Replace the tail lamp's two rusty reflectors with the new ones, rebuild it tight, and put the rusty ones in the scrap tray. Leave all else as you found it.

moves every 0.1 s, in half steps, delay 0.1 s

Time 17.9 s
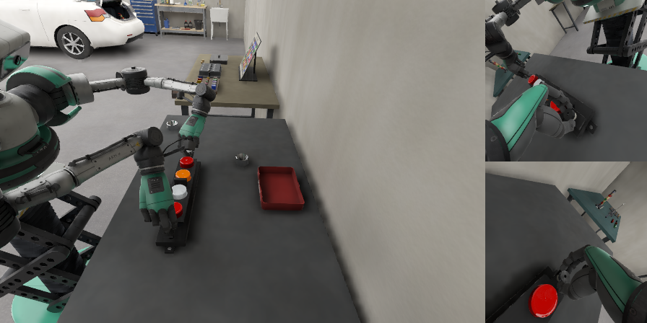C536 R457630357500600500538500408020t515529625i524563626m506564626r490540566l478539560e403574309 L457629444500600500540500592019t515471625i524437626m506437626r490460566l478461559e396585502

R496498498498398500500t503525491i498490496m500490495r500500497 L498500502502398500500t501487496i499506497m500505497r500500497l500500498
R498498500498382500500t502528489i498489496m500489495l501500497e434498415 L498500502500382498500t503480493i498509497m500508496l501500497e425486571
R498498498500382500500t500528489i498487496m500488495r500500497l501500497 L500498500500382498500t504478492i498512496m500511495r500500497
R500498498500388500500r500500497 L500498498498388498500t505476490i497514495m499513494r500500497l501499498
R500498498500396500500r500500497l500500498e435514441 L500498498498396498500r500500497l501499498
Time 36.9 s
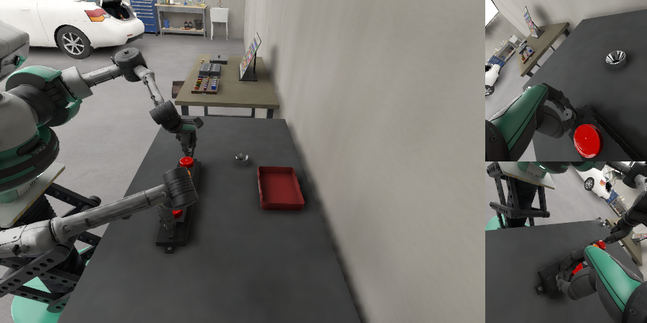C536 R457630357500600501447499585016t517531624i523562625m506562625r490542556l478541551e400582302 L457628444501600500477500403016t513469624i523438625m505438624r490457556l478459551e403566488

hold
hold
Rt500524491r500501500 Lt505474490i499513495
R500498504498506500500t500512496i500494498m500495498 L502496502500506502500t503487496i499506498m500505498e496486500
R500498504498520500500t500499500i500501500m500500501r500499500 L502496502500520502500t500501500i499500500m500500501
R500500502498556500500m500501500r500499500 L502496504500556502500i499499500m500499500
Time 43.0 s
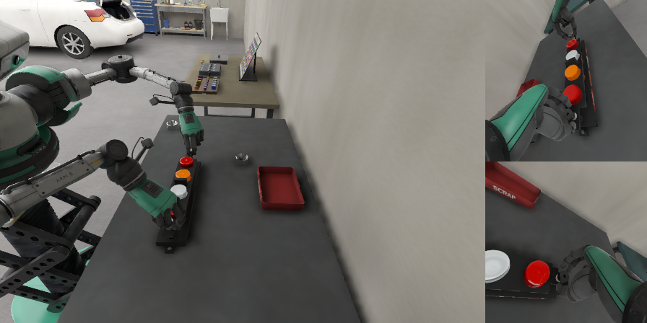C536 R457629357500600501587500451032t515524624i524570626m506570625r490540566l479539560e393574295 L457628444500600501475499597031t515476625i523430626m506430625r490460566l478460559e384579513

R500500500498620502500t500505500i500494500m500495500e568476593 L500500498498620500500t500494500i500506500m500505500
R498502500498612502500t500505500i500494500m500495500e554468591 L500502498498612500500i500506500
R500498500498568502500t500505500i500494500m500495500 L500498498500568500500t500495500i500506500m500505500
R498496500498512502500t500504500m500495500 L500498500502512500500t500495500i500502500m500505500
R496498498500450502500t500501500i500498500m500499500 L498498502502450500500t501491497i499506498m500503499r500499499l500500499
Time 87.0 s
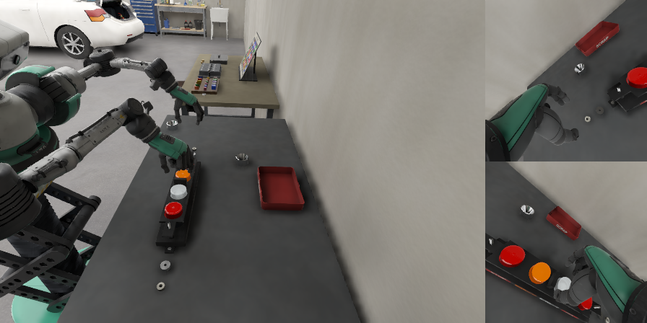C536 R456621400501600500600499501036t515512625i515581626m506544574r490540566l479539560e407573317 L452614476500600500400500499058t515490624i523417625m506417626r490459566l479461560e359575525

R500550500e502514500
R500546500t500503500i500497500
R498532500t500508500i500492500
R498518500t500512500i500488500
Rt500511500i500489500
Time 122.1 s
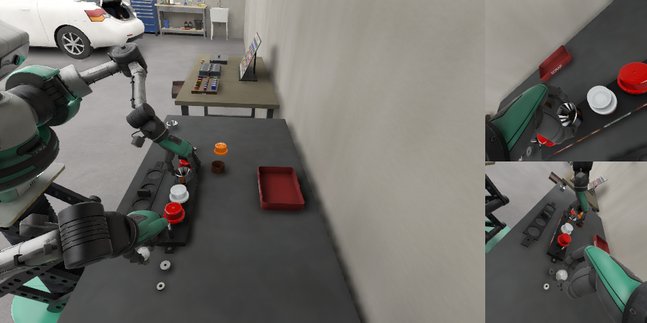C536 R453616325500600500516500599016t515532624i524565625m507561625r490543556l478542551e375584280 L457631410500600500400500499044t515482624i524423625m506423625r489457556l478458551e401562488

L498524500
L498522500
L500514500
L500510500
hold
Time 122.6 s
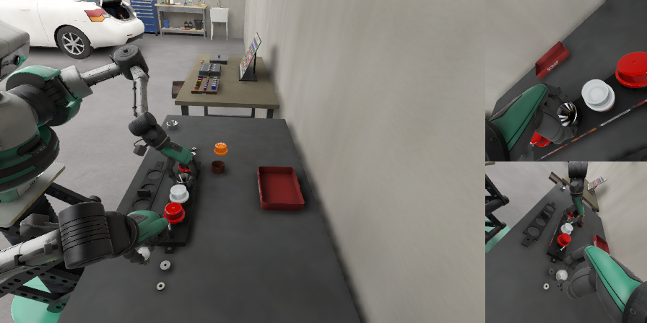C536 R454616325500600500516500599016t515532624i524565625m507561625r490543556l478542551e375584280 L457636410500600500400500499044t515482624i524423625m506423625r489457556l478458551e402564487

hold
hold
L500508500
L498514500t502478495i498511498m500511497
L498514500t500492499i499504499m500504499
Lt500501500i500499500m500499500
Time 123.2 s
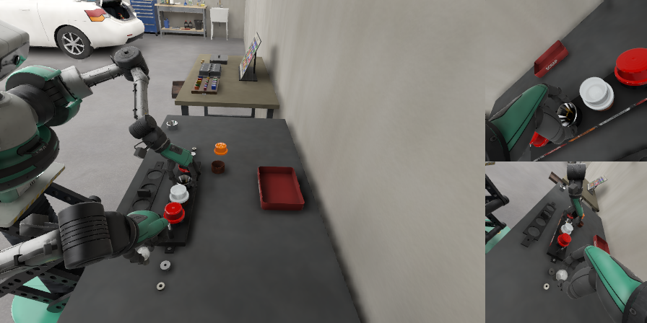C536 R454616325500600500516500599016t515532624i524565625m507561625r490543556l478542551e375584280 L457638410500600500400500499045t515483624i523423625m506423625r489457556l478458551e403565487

Lt500501500m500499500
L500502502t500501500i500498500m500498500
Lt500502500i500498500m500498500
Lt500506500i500494500m500494500r500501501l500501501
Li500495500r500501502l501502504
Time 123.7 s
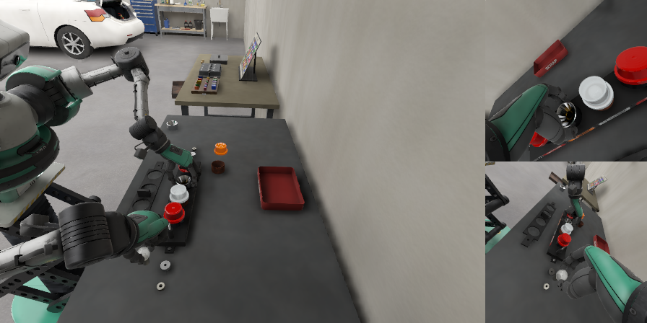C536 R454616325500600500516500599016t515532624i524565625m507561625r490543556l478542551e375584280 L457639410500600500400500499052t515486624i524419625m506419625r489457556l478458551e403565487

Lt500504500i500498500m500498500r500502506
Lt500501500r500501504l501502505
R500500504 L500496500r500501506l500500503
R501500522 L500478500t500499500r500501505l500500503
R502500548 L500456500t501500500
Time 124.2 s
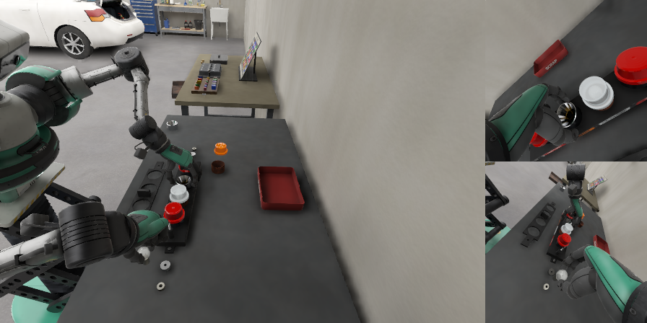C536 R454616326500600500516500599016t515532624i524565625m507561625r490543556l478542551e375584280 L457637410500600500400500499058t515490624i524417625m506417625r490459564l478460557e402565487

R502500578e521494513 L504430508e484468509
R501500598e529492517 L509418522r500500501l501500501e477464519
R501498608 L524434553e470480537
R503502612t503520493 L536470582e467506555
R505500614 L545492600l500501501e465512556
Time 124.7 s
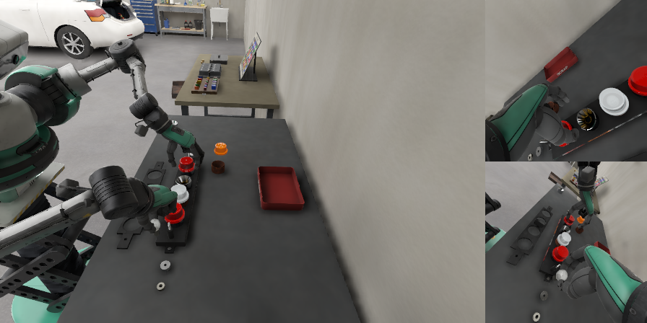C536 R454616350500600500515500599016t515532624i524565625m507561625r490543556l478542551e383583285 L461622420501600500400501499058t515490624i524417625m506417625r490460566l479460559e396560494

R505502612 L545500604
R503500610 L545498602
R501502608t503522492i497483494 L543500602
R501500610t502520493e548490552 L545500602
R503500610t503523491i497482493m500495498 L545500602
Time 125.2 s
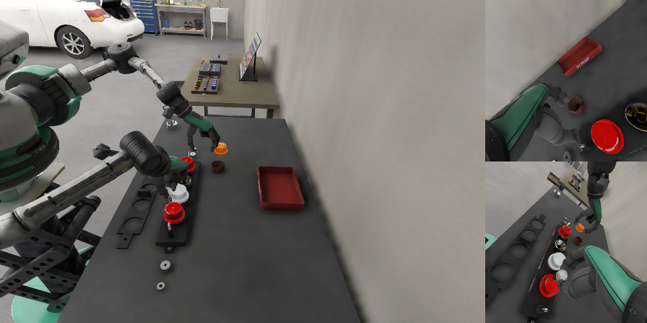C536 R455617378500600500515500599016t516532624i524565625m507561625r490543556l478542551e396582297 L473622446500600500400500499058t515490624i524417625m506417625r490460566l478461559e388565507

R503500610t503522492i497483494 L545498602
R503504610t503525490i497481493m500494498 L543502600e483510517
R503510606t503528489i497480493m500493498 L543510598
R503520598t504529488i497479492m499492497e535498568 L540522590
R501536566e522506545 L525538563
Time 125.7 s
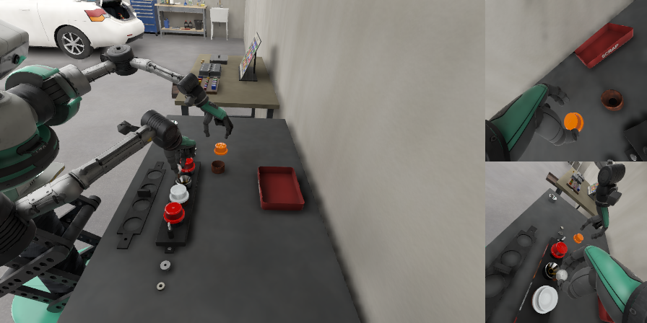C536 R456619405500600500515500599015t516532624i524565626m507561625r490543556l478542551e407581314 L484625471500600499400500499058t515490624i524417625m506417625r490460566l478461559e384569511

R501544532 L513544531
R500532506 L504530508
Rt503521492i497482494m501495498
Rt502520493i497483494m501496499
hold
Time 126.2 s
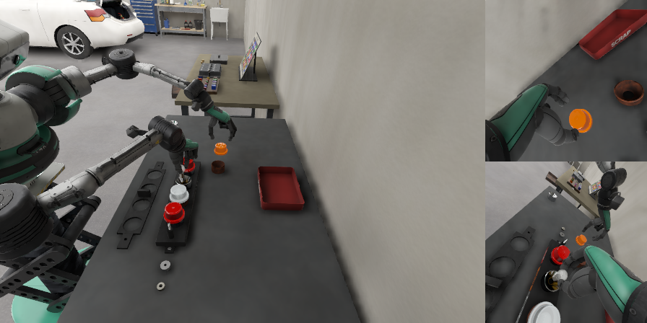C536 R457625410500600500516500599016t516532624i524565626m507561625r490543556l478542551e408583317 L485631475500600500400500499058t515490624i524417625m506417625r490460566l478461559e385572511

L500500500
R500500500
hold
hold
R502514498 L496520498
R506530496 L494540498
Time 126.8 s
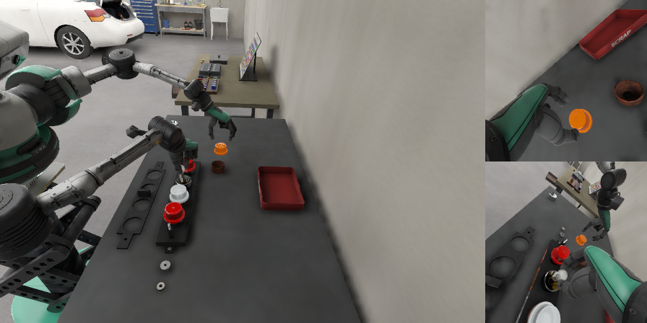C536 R457625410500600500516500599016t515532624i524565626m507561625r490543556l478542551e408584317 L485631475500600500400500499058t515490624i524417625m506417625r490460566l478461559e385572511

R504534496 L494554500
R502524498 L498550500t500497500i500503500m501502500
R500518500 L498536500t500491500i500508500m501508500
R500516500 L498518500t500488500i500511500m500512500
R498510500 Lt500492500i500503500m500503500
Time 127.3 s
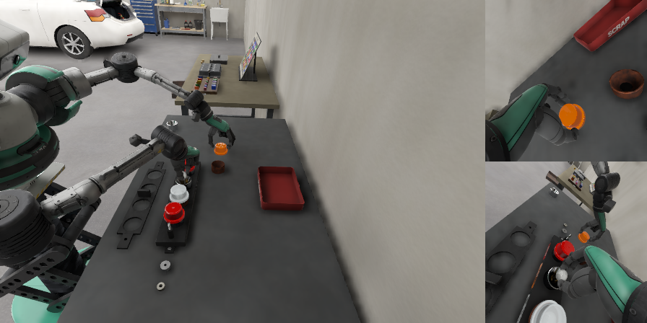C536 R457632409500600500516500599016t515532624i524565626m507561625r490543556l478542551e408587317 L485642475500600500400500499048t516485624i524422625m507421625r490460566l478461559e386576512

Lt501483497i499507499m500506498r500500497l501499498
Lt502471492i498512497m500511496
R500500500 Lt502471492i498515497m499514496r500500497l501499497
Lt502470491i499517496m499516495r500500497
L500498500l501500498
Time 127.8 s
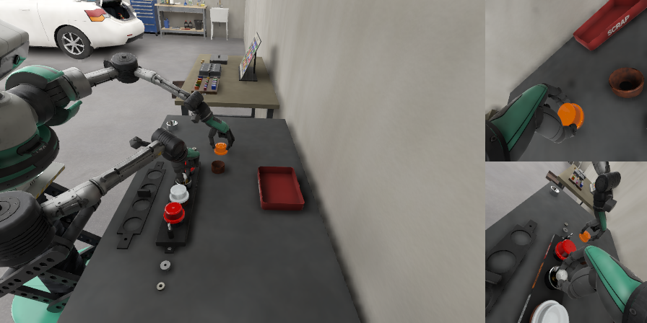C536 R457633409501600500516500599016t515532624i524565626m507561625r490543556l478542551e408587317 L485642475500600500400500499041t515480624i523424625m506423625r490460563l479460557e385576512

L500486500r500500497l500500498
L500472498m500516496l500500498e500486498
L500462498r500499497l500500498
L500462498
L498476500t503470491r500499497l500499498
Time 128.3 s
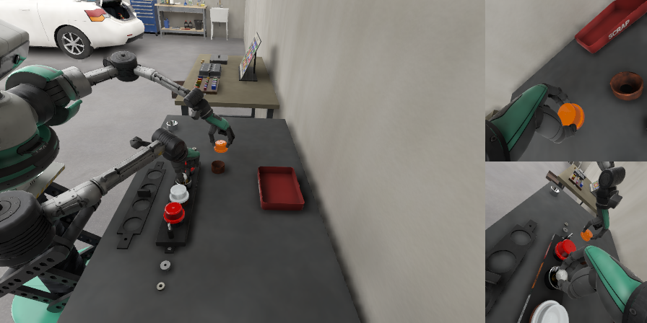C536 R457633409500600500516500599016t515532624i524565626m507561625r490543556l478542551e408587317 L485637475500600500400500499041t515480624i524425625m506424625r490459559l479460554e385573512

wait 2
Lr500499499l500499499
hold
L500498500
hold
R500506500t503522492m500494498
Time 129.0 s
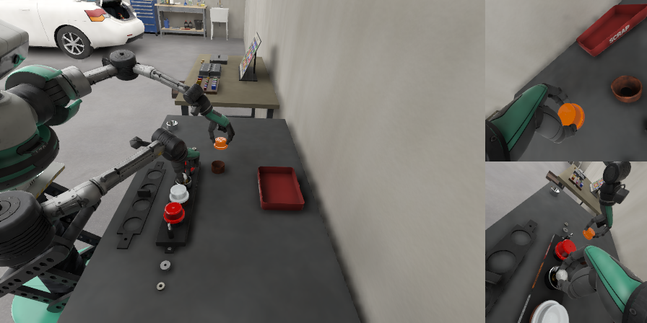C536 R457633409500600500516500599016t515532624i524565626m507561625r490543556l478542551e408587317 L485635475500600500400500499041t515480624i524425625m507424625r490458556l478458551e385573512

R500512500500504500500
R498512500500522500500
R498506498500544500500e493476480
R496502498500568500500t503524491i497482493m500494497
R496502498500582500500t504527489i497480492m499492496e493468486
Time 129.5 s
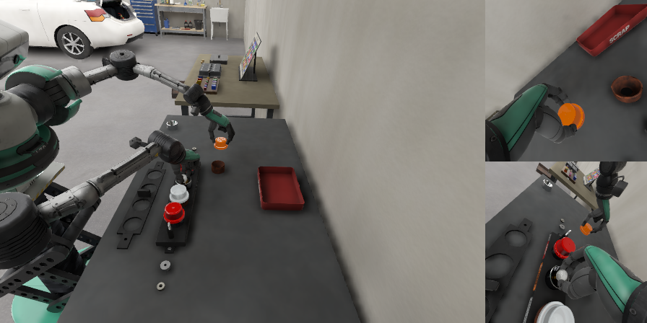C536 R457635409501600500535500594016t515532624i524565626m507561625r490543556l478542551e407584314 L485635475500600500400500499041t515480624i524425625m507424625r490458556l478458551e385574512

R496502498500592500500t504530488i497479492m499491496
R496502500500596500500t505531486i497478491m499490496
R496502500502600500500
R496502500502602500500
R498500502500598500500e523490565
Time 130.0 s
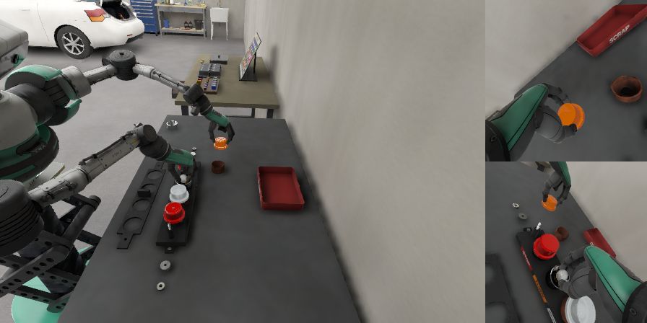C536 R457635409500600501592500539014t513533624i526564625m506561625r490543556l478542551e408579319 L485635475500600500400500499041t515480624i524425625m507424625r490458556l478458551e385573512

R498500504498586500500
R500500504498570500500t510529487i494478491m500488495
R500500502500556500500 Lt504470491i497517497r500499499
R498500502500546500500t514529487
R498500502500540500500t515530487e506496540
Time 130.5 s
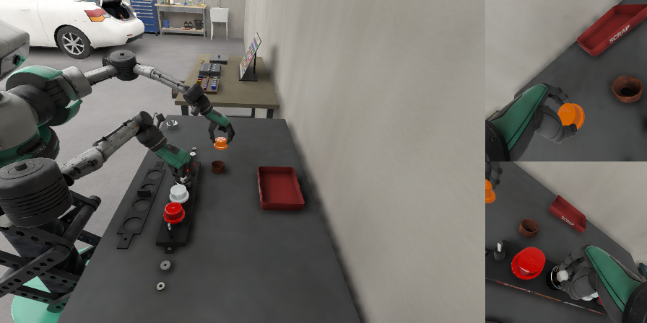C536 R456635410500600501597500477013t509534623i525562625m506562625r490543556l478542551e412579333 L485635475500600500400500499041t516480624i524425625m506424625r490458556l478458551e385573512

R498500504500530500500
Rt517530486
hold
Rt519531486m499487494
hold
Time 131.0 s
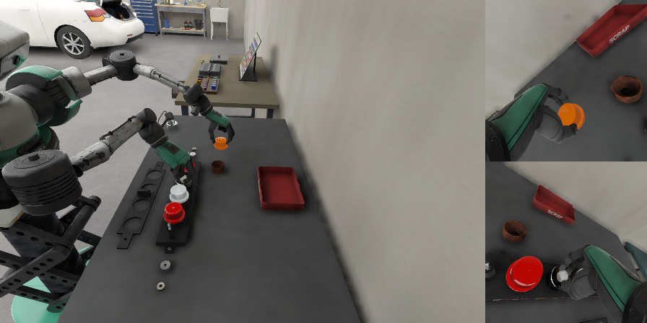C536 R456635410501600500592499461013t508534623i525561625m506562625r490543556l478542551e413578336 L485635475500600500400500499041t517480624i523425626m506424625r490457556l478458551e385573512

Rt520531486i495479491
R498498502500494500500
R498496502500486500500t522531485
R498492504500488500500
R498488504500494500500
Lt501470491
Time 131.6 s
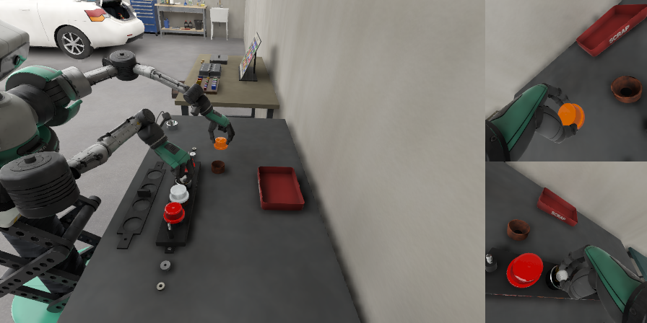C536 R456635409501600500595499468013t512533624i526562625m506561625r490543556l478542551e413578335 L485635474500600500400500499041t517480624i523425626m506424625r490457556l478458551e385574512

hold
hold
R500494504t517530486m500488495
R500498504t513523491i495483493m500491496
Rt505508498i498494498m500497499 Lt502471492i499516497m500515496
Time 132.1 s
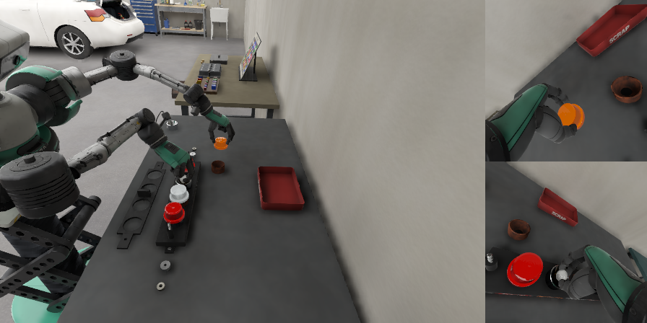C536 R456635409500600500595499468014t514533624i526563625m506561625r490543556l478542551e412578334 L485635475500600500400500499041t516480624i523425626m506424625r490457556l478458551e385573512

Rt500499500i500501500m500501500
Rt500499500i500501500m500501500
Rt500499500i500502500m500502500
Rt501498500i500502500m500502500
Rt501494500i500505500m500505500r500499501l500499501 Lt502472492i498515497m499514496
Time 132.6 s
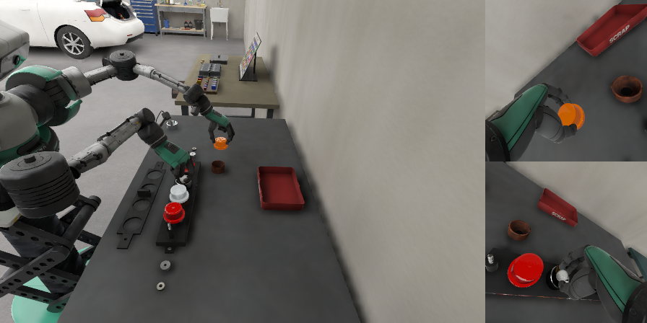C536 R456635410501600500595499468019t513531624i526565626m506564625r490543556l478542551e413578335 L485635475500600500400500499041t515480624i524425626m507424625r490457556l478458551e385573512

R500500502t502492500i499505500m500507500r500499502
Rt501495500i498503500m500507500r500498506l500499504
Rt501498500i498500500m500502500r500499504
R500496500m500499500r500497504l501499506 L500494500
R498480500r500498504l501500503 L500474500
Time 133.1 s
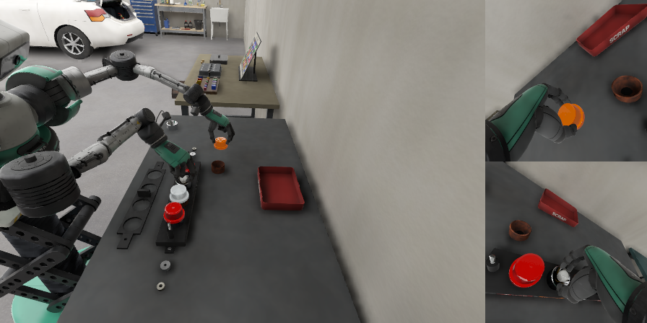C536 R456635410501600500595499468031t514524624i524569626m506571625r490540561l478540555e413578335 L485635475500600500400500499041t515480624i524425626m506424625r490457556l478458551e385573512

R498458498i499500500l500500503 L498448496
R498430490l500500502 L487426475e496470498
R497416478r500501501l501499502 L476420449e496464492
R497430446r500501501l501500501 L466440420e505466486
R496464412r500501501l501500501 L457476402e513478483
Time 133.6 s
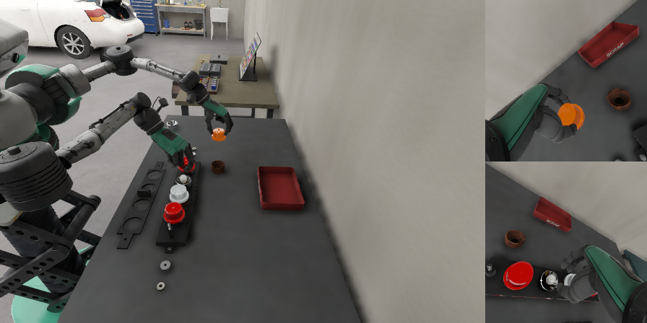C536 R456619405501600500595499468031t515524624i523569626m506570625r490539565l479539559e411572330 L481619466501600499400501499041t515480624i524425626m506424625r490457556l478458551e384567511

R501486392500494502500r500501501 L455494392e517480479
R501490390500490502500 L455494390
R495498390500488500500 L451500392
R495496390500486500500e441506399 L451500394
R497496390498486500500 L453500394e532478455
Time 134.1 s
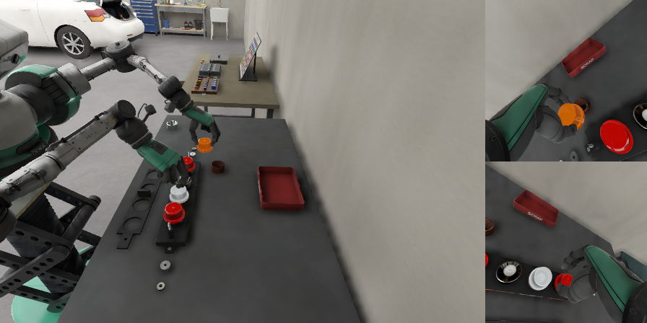C536 R455617378501600501597499476031t515524624i523569626m506570625r490540566l479540560e399573303 L469619439501600500400501499041t515480624i524425626m506424625r490457556l478458551e389563504

R499496390498486500500 L453498392e534476448
R497496392500486500500 L453498392e535476442
R497496390500488500500 L455502398e535480438
R497496390500488500500 L466516422e528490449
R497496392500486502500 L478528451
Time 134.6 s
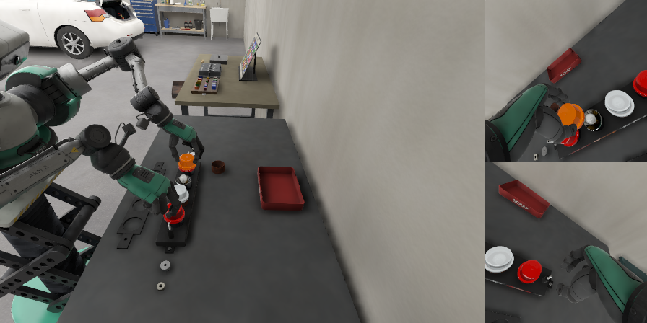C536 R455616350501600500599499488031t515524624i523569626m506570625r490540566l479540560e379576283 L458620413501600500400501499041t515480624i524425626m506424625r490457556l478458551e398557490

R497498394500486502500 L489526479
R499494398498486500500
R498496412498488500500
R497496434500488500500
R500498464500492500500
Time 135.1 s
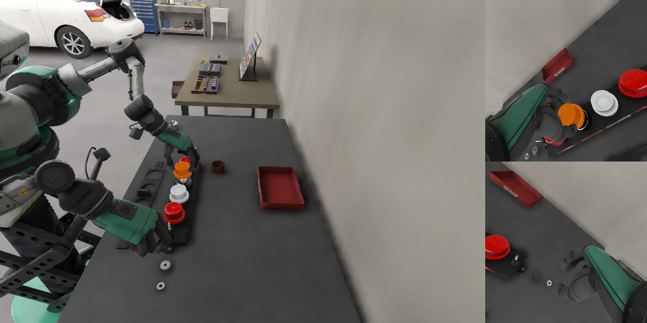C536 R454616326500600500600500499031t515524624i523569626m506570625r490540566l479540560e362581275 L457623410500600500400500499041t515480624i524425626m506424625r490457556l478458551e399558488

hold
hold
R500500502
hold
hold
L498518500
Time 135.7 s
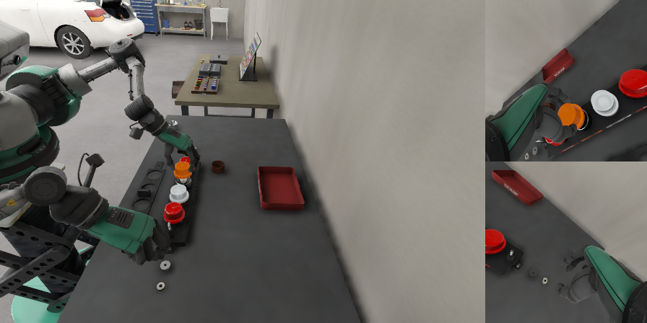C536 R454616325500600500600500501031t515524624i523569626m506570625r490540566l479540560e361581275 L457623410500600500400500499041t515480624i524425626m506424625r490457556l478458551e399558488

L500534498
L498538498t501473492
L500526500
L498520500
L500516500
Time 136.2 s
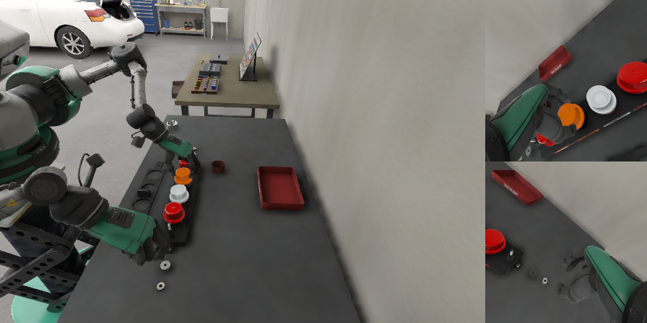C536 R454616325500600500600500501031t515524624i523569626m506570625r490540566l479540560e361581275 L457630410500600500400500499041t514481624i524425626m506424625r490457556l478458551e401562488

L500510500
hold
hold
R499500486 Lt501486497i499508498m500507498
R497500472 L500500500t501500500i500500501m500501500
R498498464 L500486500t500501500i500499500m500499500
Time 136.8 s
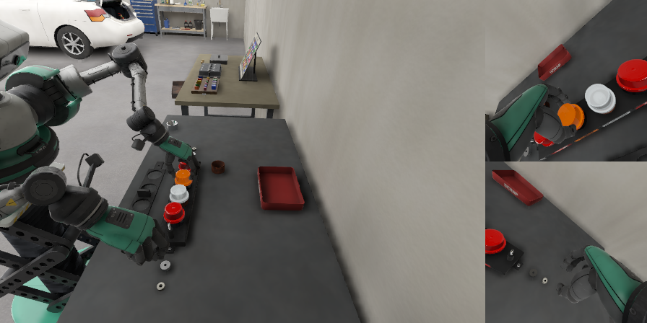C536 R454616323500600500600500501031t515524624i523569626m506570625r490540566l479540560e360581274 L457631410501600500400501499042t514482624i524425625m506424625r490457556l478458551e401562487

R498498466 L500466498i500499500e494482498
R497498480 L501448482t499500500i500499500m500498500e497472484
L500442460t500501500i500498500m500498500
L499462434t500508500i500492500m500492500r500502502l500501502
L502482418t501507500i500493500r500501503l501502503
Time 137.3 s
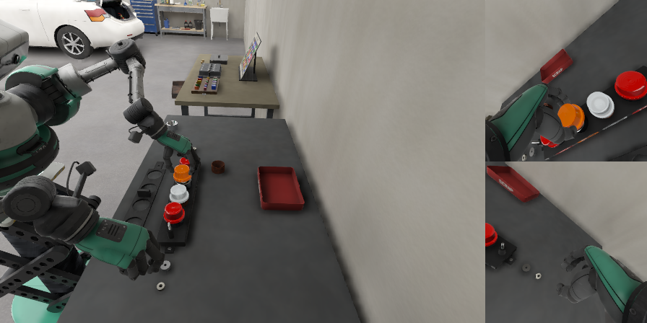C536 R453616318500600500600500501031t515524624i523569626m506570625r490540566l479540560e357582273 L457622405500600500400500499047t514484624i524422626m506421625r490457556l478458551e402557482

L500504424t501505500m500496500r500502507l501502506e523498429
L501508444i500499500m500501500l500500504
R500498500 L499504472l500500503
Lm500501500r500500502l500500502
Lr500500502
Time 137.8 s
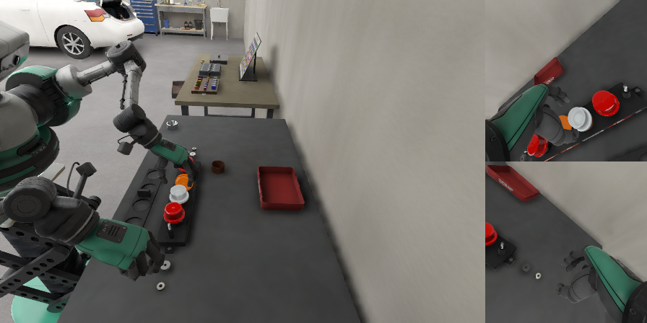C536 R453616318500600500600500501031t515524624i523569626m506570625r490540566l479540560e357582273 L457622391500600500400500499059t515490624i524416626m506417625r490460563l478460557e406557471

Lr500500502
Lt500499500r500500502l501500501
L500500500
L500500500
Ll500501501
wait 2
L498516498
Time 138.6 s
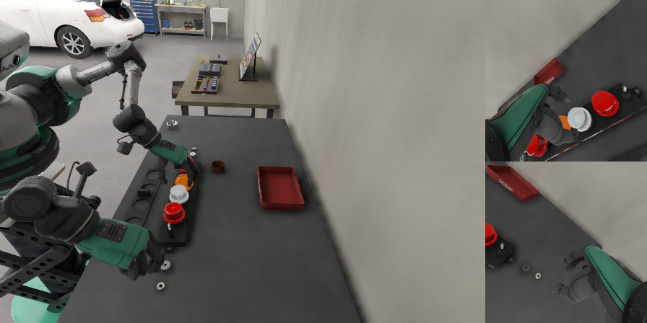C536 R453616318500600500600500501031t515524624i523569626m506570625r490540566l479540560e357582273 L457622391500600500400500499058t515490624i524416626m506417625r490460566l479461560e406557471

L498534498
L498544498
L498540500t500497500i500501499m500503500
L498530500t500491500i500507499m500508500
L498518500t500489500i500512500m500511500
